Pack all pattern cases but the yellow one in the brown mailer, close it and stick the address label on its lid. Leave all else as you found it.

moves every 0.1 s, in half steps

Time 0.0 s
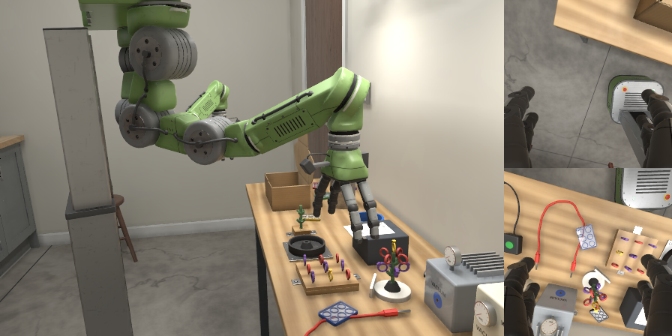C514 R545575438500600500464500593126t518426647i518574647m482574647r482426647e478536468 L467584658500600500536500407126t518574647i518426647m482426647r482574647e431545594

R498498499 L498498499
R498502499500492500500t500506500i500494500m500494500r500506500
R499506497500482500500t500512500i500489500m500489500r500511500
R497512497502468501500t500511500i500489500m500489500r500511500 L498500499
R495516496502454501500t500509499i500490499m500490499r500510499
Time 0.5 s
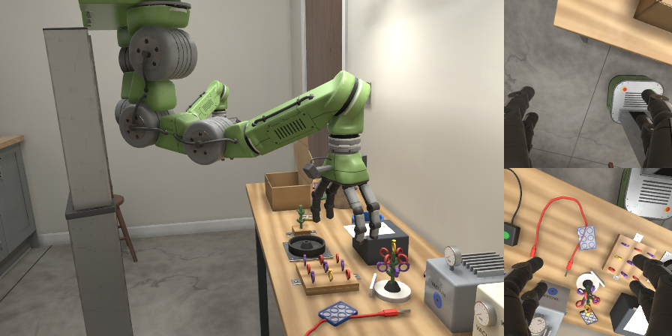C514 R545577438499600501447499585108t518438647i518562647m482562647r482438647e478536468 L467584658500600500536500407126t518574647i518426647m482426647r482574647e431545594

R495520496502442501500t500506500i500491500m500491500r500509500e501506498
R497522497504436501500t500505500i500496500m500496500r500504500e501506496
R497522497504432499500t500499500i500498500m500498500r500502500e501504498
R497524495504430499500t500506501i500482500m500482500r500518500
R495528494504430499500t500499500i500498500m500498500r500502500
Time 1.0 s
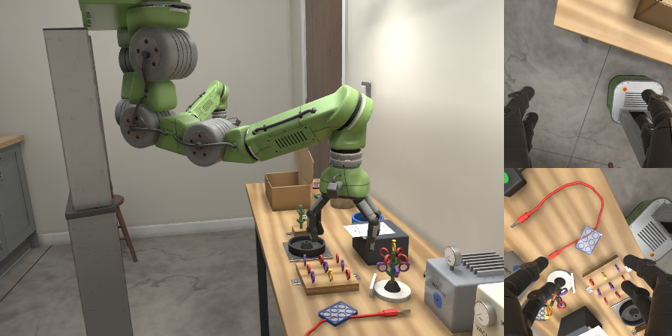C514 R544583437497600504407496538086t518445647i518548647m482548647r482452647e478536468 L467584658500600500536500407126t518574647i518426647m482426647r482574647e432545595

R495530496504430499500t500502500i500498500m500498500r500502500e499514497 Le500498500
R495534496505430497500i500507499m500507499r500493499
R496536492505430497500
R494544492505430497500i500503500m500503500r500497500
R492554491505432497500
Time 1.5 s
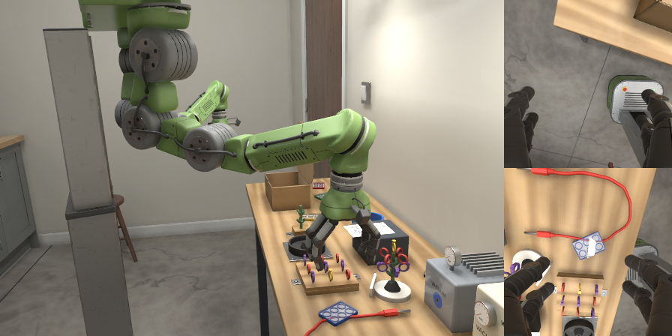C514 R543594435495600506404497472092t518445647i518554647m482554647r482446647e478539467 L467584658500600500536500407126t518574647i518426647m482426647r482574647e431545594

R492564493505440497500
R495566496503450497500
R494558498501468496500
R494544498501486498500
R496524499
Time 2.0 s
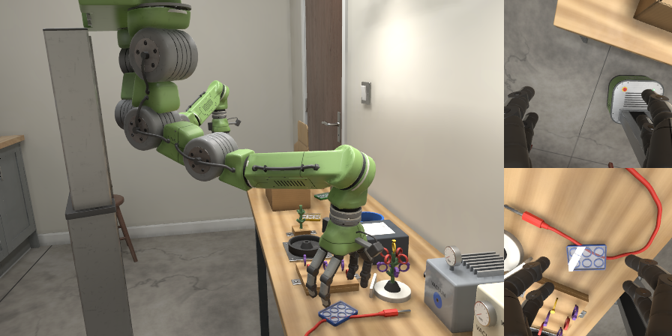C514 R542610435494600507418500443092t518445647i518554647m482554647r482446647e478544467 L467584658500600500536500407126t518574647i518426647m482426647r482574647e431545594

R497508501
hold
hold
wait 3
R496498499
hold
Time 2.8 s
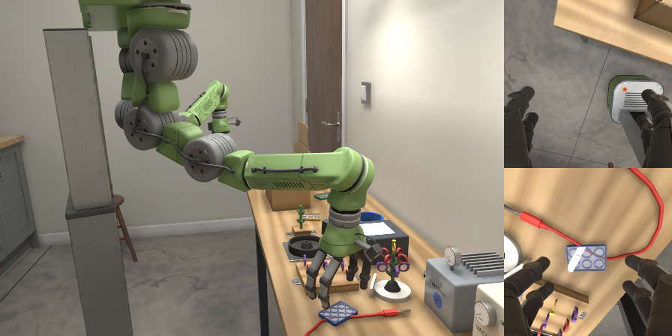C514 R542610435495600507418500443092t518445647i518554647m482554647r482446647e477545467 L467584658500600500536500407126t518574647i518426647m482426647r482574647e431545594

hold
R498498499500502500500
R498500499500512500500
R499500497498524499500
R499502497496540501500
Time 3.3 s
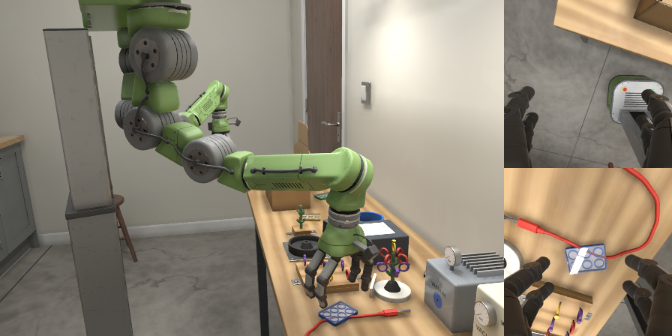C514 R542610434496600507411499454092t518445647i518554647m482554647r482446647e477545467 L467584658500600500536500407126t518574647i518426647m482426647r482574647e431545594

R498502499496552501500
R498502499496562501500
R496500499493568502500
R498500499493570502500
R498502499496572501500
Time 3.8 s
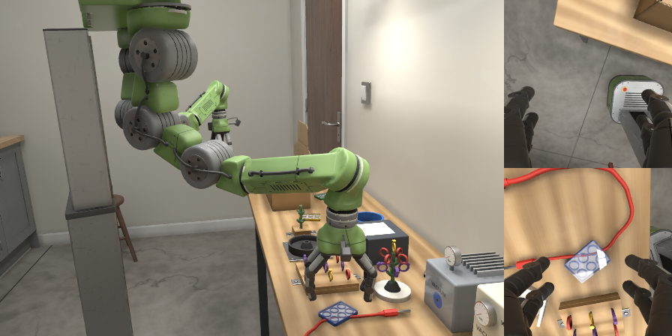C514 R542611434497600503401497515092t518445647i518554647m482554647r482446647e475549468 L467584658500600500536500407126t518574647i518426647m482426647r482574647e431545594

R497504497496572499500
R497506495496570499500
R496510492496570499500
R497516491496568499500e495506503
R496522492496558499500e496506501
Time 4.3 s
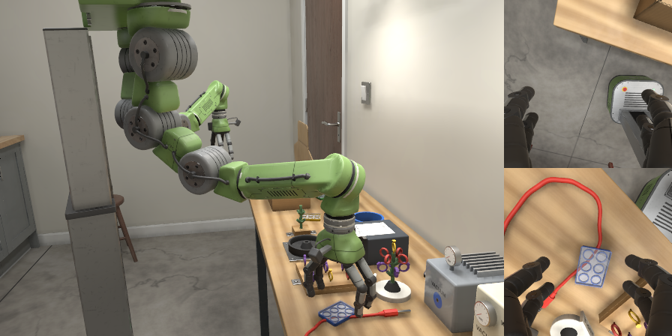C514 R541614432500600501430499572092t518445647i518554647m482554647r482446647e474552469 L467583658500600500536500407126t518574647i518426647m482426647r482574647e431545594

R496528492496546499500
R497532495498526499500
R499532497
R498532499
R498526499501500498500t500505500i500498500m500498500r500502500
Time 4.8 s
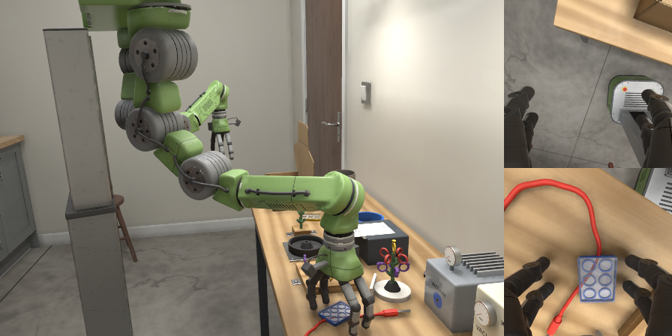C514 R541623432500600499443500582092t518446647i518554647m482554647r482446647e474555469 L467584658500600500536500407126t518574647i518426647m482426647r482574647e431545594

R498514499t500510500i500492500m500492500r500508500
Rt500513500i500488500m500488500r500511500
Rt500508500i500488500m500488500r500512500
Rt500504499i500487500m500488500r500512500
Rt500502499i500488500m500489500r500505500
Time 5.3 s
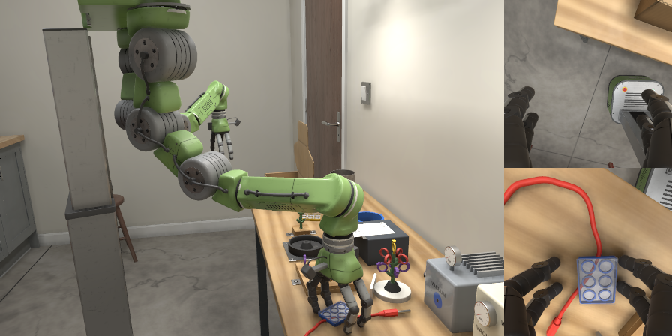C514 R541623432500600500443500582069t518459646i518544646m482543646r482459647e474556469 L466584659500600500536500407126t518574647i518426647m482426647r482574647e432545595

Rt500503500i500495500m500495500r500505500
Rt500504500i500495500m500495500r500505500
Rt500504500i500495500m500495500
hold
Rt500501500i500498500m500498500r500502500
Rt500505500i500491500m500491500r500509499
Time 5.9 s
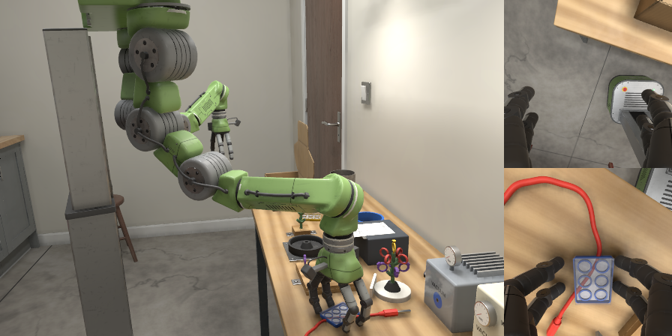C514 R541623432500600500443500582060t518464646i518540646m482540646r482461647e474556469 L466584659500600500536500407126t518574647i518426647m482426647r482574647e432545595

Rt500510498i500485498m500485498r500516497
Rt500512498i500480497m500480497r500518497
R499506497t500495501i500501501m500501501r500495501
Rr500492502
Rt500492501i500504502m500504502r500491502
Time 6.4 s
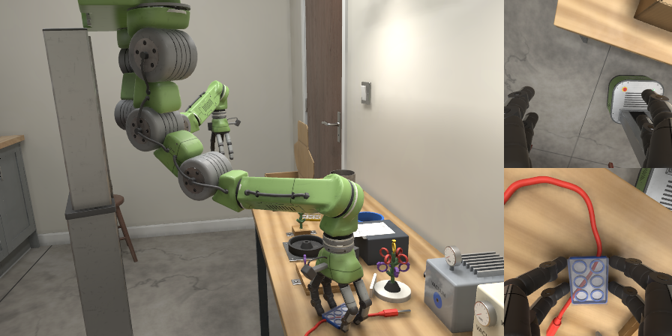C514 R541623432500600500443500582052t518466647i518534646m482534646r482467646e474556469 L466584659500600500536500407126t518574647i518426647m482426647r482574647e432545595

Rt500497500i500504501m500504501r500493501
Rt500500499i500504501
Rt500499500i500507501m500506501r500493500
Rt500493500i500514500m500513500r500488499
Rt500488500i500521500m500520500r500483499
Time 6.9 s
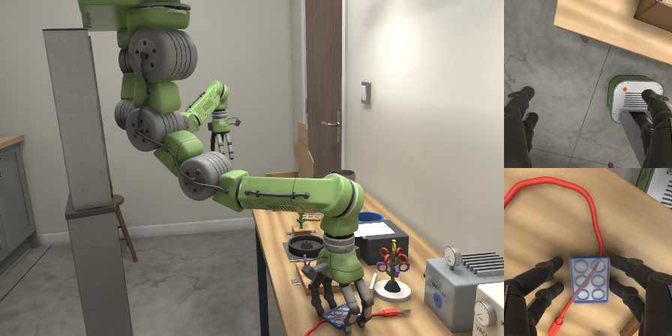C514 R542623431501600500443501582060t518461647i518537646m482537647r482457647e474556469 L467584658500600500536500407126t518574647i518426647m482426647r482574647e432545594

Ri500521499m500521499r500492499
Ri500517499m500518499r500499500
Ri500511499
R495504503t500497500i500509499m500510499r500499500
R495490503t500495500i500507499m500508499r500496500
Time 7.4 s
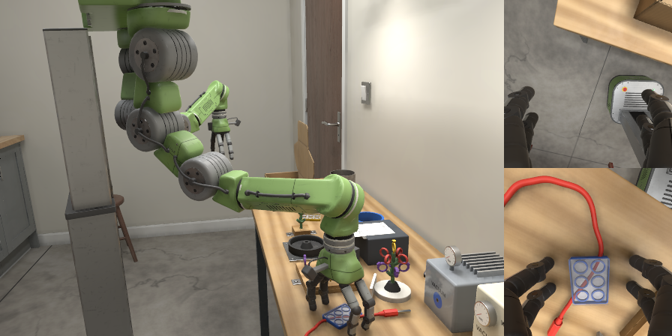C514 R541623432501600500443501582093t518451646i518560646m482559646r482448646e474556469 L467584658500600500536500407126t518574647i518426647m482426647r482574647e431545594

R496470501i500504500m500505499
R501444496503500505500i500495501m500495501
R503430497506500508500i500491501m500491501r500500501
R501432498501500503500i500492501
R496448501497500495500m500495501r500501500
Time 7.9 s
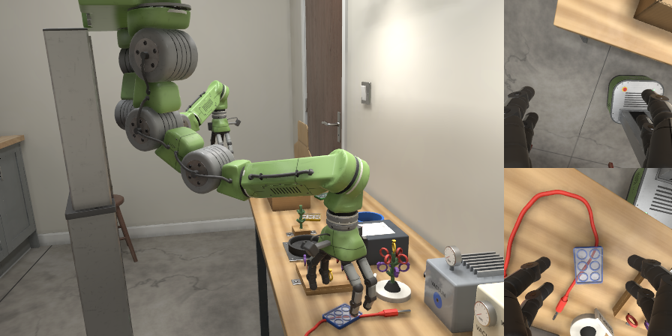C514 R542609431498600501443498582093t518446646i518556646m482556646r482446647e475551468 L467584658500600500536500407126t518574647i518426647m482426647r482574647e431545594

R495484503497500495500
R496514501
R498516499
R500506500
hold
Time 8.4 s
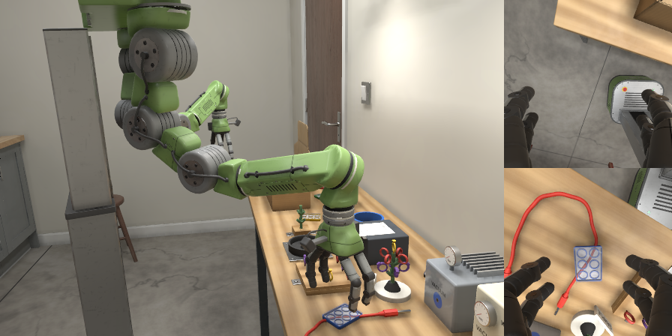C514 R541609432500600500443500582092t518446646i518555646m482554647r482447647e474552469 L467584658500600500536500407126t518574647i518426647m482426647r482574647e431545594

hold
R499512502t500501500i500497500m500498500r500503500
R503524503500498500500t500506500i500491500m500492500r500505500
R507534504t500509500i500495500m500490500r500505500
R509540505t500503500i500495500m500495500r500505500
